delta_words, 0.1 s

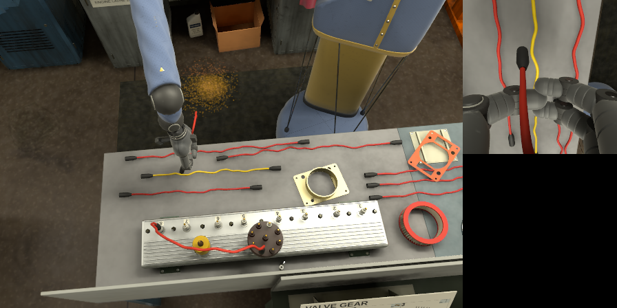R -185 1234 544, 10 99 -5, 1 5 100, 0, tips 0 -3 155, 15 3 157, -15 2 158. Base. Camera 1350, -3 91 41, 100 3 0

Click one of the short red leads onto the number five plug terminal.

R left 10 down 8 away 12 tipaway 3 ccw 5 tipleft 5t500516487i500486492m500483489 B500500500
